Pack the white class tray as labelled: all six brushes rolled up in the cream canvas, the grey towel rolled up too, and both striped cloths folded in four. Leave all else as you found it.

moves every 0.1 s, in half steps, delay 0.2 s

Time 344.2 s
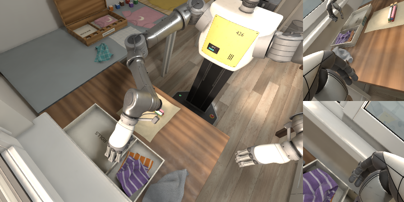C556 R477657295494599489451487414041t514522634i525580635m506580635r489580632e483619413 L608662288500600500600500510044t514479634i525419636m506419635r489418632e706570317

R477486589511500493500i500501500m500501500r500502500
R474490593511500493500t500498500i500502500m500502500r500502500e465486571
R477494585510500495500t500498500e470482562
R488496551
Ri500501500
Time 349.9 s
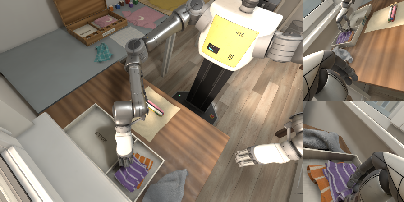C556 R483680292501599483507483402014t516536634i525566636m507566635r489566632e486627413 L608662288500600500600500510044t514479634i525419636m506419635r489418632e706570317

R496462520504510499500t500499500i500501500m500501500r500501500
R496468526504510499500
R494466532504512499500t500498500i500502500m500502500r500502500
R493468540504514499500t500498500i500502500m500502500r500502500
R493468546504514499500
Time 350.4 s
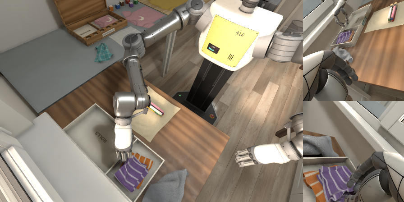C556 R482669296500599486498486401016t516535634i525566636m507567635r489567632e481623418 L608662288500600500600500510044t514479634i525419636m506419635r489418632e706570317

R492470552504516499500t499497500i500503500m500503500r500503500e478486535
R490470556504516499500t500498500i500502500m500501500r500501500e477482539
R490472562504518499500t499496500i500504500m500504500r500504500
R489474568507518498500t500499500i500501500m500501500r500501500
R487476573507520498500t499496500i500504500m500504500r500504500
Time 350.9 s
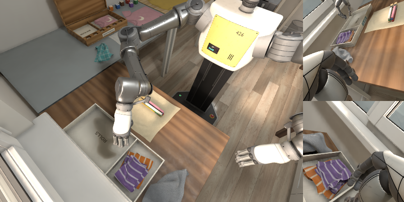C556 R479661310498599490483490402022t515531634i525570636m507570635r489570632e475620430 L608662288500600500600500510044t514479634i525419636m506419635r489418632e706570317

R487480578507522498500t500499500i500501500m500501500r500501500
R487482584508522496500t499496500i500504500m500504500r500504500
R484482587508522496500t500499500i500501500m500501500r500501500
R483484593508524496500t499496500i500504500m500504500r500504500
R485488592508524496500t499494500i500506500m500506500r500507500
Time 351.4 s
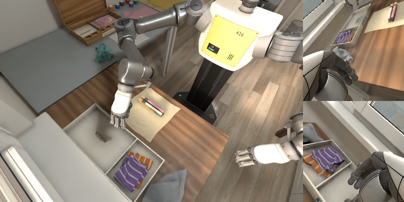C556 R476656330498600496463495407031t515527634i525574636m507574635r489575632e469617446 L608662288500600500600500510044t514479634i525419636m506419635r489418632e706570317

R491494560505516497500t499491500i500508500m500509500r500509500
Ri500506500m500506500
R499500502
Rt500499500
hold
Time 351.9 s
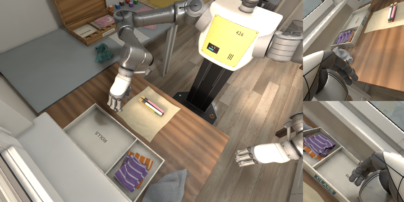C556 R473654345500600499450499413049t513518634i525583636m507583635r489584632e467615455 L608662288500600500600500510044t514479634i525419636m506419635r489418632e706570317

hold
B498498500
B490491500
B480482501
B471473501
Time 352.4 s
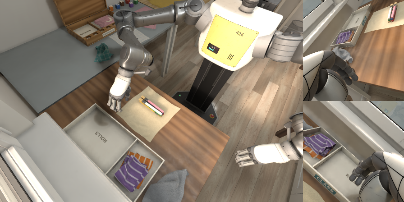C556 R473654346500600500450500413049t513518634i525583636m507583635r489584632e467615457 L608663289500600500600500510044t514479634i525419636m506419635r489418632e706570319

B463466501
B457461501
B455459501
B456460501
B459463501
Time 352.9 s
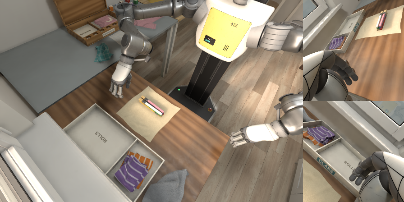C556 R472653371500600499451499413049t513518634i525583636m507583635r489584632e466615484 L607662315500600500600500510044t514479634i525419636m506419635r489418632e705570347

B464467500
B472474500
B481482500
B491492500
hold
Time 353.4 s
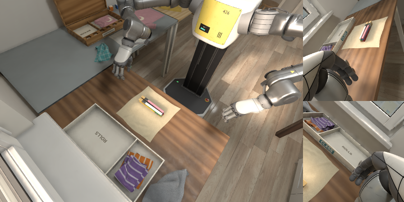C556 R471653397500600499451499413049t513518634i525583636m507583635r489584632e465615507 L606662341500600500599500510044t514479634i525419636m506419635r489418632e703570370

hold
hold
hold
hold
hold
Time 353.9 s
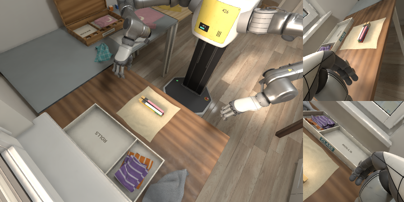C556 R471654398500600500451500413049t513518634i525583636m507583635r489584632e465615508 L606663342500600500599500510044t514479634i525419636m506419635r489418632e704570371

hold
hold
hold
R518506502499502497500i500501500m500501500 L472498516502490501500
R535516501496506494500t500499500r500501500 L442500530506480500500t500501500i500499500m500499500r500499500
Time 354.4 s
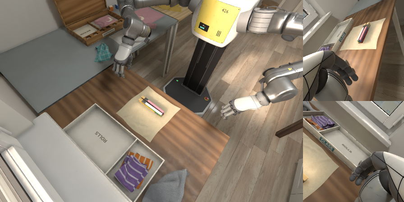C556 R471654398500600500451500413049t513518634i525583636m507583635r489584632e465615508 L606662342500600500599500510044t514479634i525419636m506419635r489418632e704570371

R540522500496506492500t500497500i500503500m500503500r500503500 L429502536508476502500t499504500i500496500m500496500r500496500
R540522498496506492500t500499500i500501500m500501500r500501500 L429504536508476502500t500501500i500499500m500499500r500499500
R542522499496506494500t499496500i500504500m500504500r500503500 L432504535507476504500t500503500i500497500m500497500r500497500
R542520501496506494500t500499500i500501500m500501500r500501500 L434506535507478504500t500501500i500499500m500499500r500499500
R540520500496506492500t499496500i500504500m500504500r500504500 L436506534507478504500t499504500i500496500m500496500r500496500
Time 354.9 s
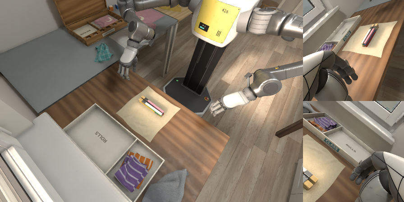C556 R481659397505600496447500415053t513516634i525586636m507586635r489586632e466622506 L591663349499600506596499528049t513481634i525417636m506416635r488416631e693574363

R540522500496504492500t500499500i500501500m500501500r500501500 L436508534507478504500t500501500i500499500m500499500r500499500
R538522500496504494500t499496500i500503500m500503500r500504500 L436508534505478504500t499504500i500497500m500497500r500497500e441530468
R540524500497504495500t500499500i500501500m500501500r500501500 L439508533505480504500t500501500i500499500m500499500r500499500e438528471
R537524502497506495500t499497500i500503500m500503500r500503500 L439510533505480504500t499504500i500496500m500496500r500496500e437532473
R537522502497504495500t500499500i500502500m500502500r500501500 L441514532505480504500t500501500i500499500m500499500r500499500e434536477
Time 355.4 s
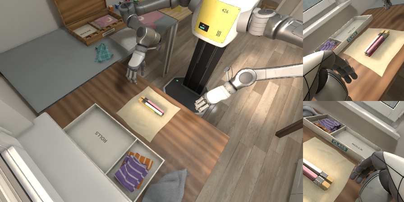C556 R492665397511599492443500418061t512512634i525590636m507590635r489591632e468629504 L573665358494599511588500548056t513485635i525413636m507413635r488412631e679582355

R537522502497504495500t500497500i500503500m500503500r500503500 L441516532505480504500t499504499i500496500m500496500r500496500e429534479
R537524502498504493500 L441518532506480502500t500502499i500499500m500499500r500499500
R535524501498504493500t500497500i500503500m500503500r500503500 L442522530506482502500t499505500i500495500m500496500r500496500
R535526501498504493500 L444526530506482502500t500501500i500499500m500499500r500499500
R536524499498504493500t500497500i500502500m500502500r500502500 L446528531506482502500t499504500i500496500m500496500r500496500
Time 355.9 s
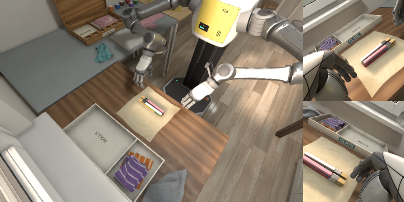C556 R502672397515598490439501421068t512509634i525593636m507593635r489594632e471637502 L556670366490598515577498563064t512489634i525410636m507409635r488409632e660591349

R534524500500502494500i500502500m500502500r500502500 L446530531506482502500t500501500i500498500m500498500r500498500
R534526500500502494500t500498500r500502500e506514494 L447530529506482502500t499504500i500496500m500496500r500496500e429540500
R531524502499504496500e511520491 L451528528504484501500e434536504
R520512502 L471518518e459526504
R510502503501500498500 L491506508499498502500e485508501
